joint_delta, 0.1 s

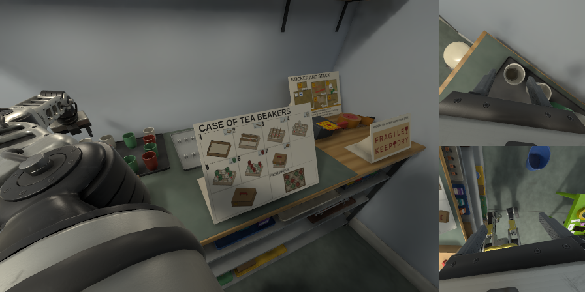R joints 140 45 -108 107 -52 98 -121, 358 -185 348, 0 0 -100, 0 -100 0, 110. L joints 101 116 -102 38 -102 59 24, -27 879 102, -6 46 -89, 99 13 0, 66. Torso joints 386. Base. Head 52 36. Camera 94 69 473, 49 63 -59, 79 -61 0

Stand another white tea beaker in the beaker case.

L508486480485490469521500 B500500500
